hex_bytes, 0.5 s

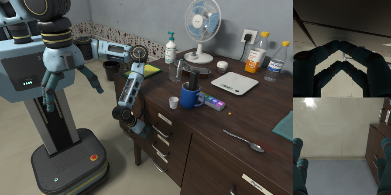R -195 245 379, 0 100 0, 77 0 63, 112, tips 19 -66 131, 19 66 131, -19 66 131, -19 -66 131. L -2 679 651, 52 83 21, 67 -25 -69, 0, tips 18 2 130, 19 -9 131, -19 -6 130, -19 5 130. Camera 1222, 0 56 83, 100 0 0

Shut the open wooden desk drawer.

8038238028008007FE0008008008008008008008008008008008008005C77E75DC8018007FFAD27FB9A083F80062986A8006268708009CB867
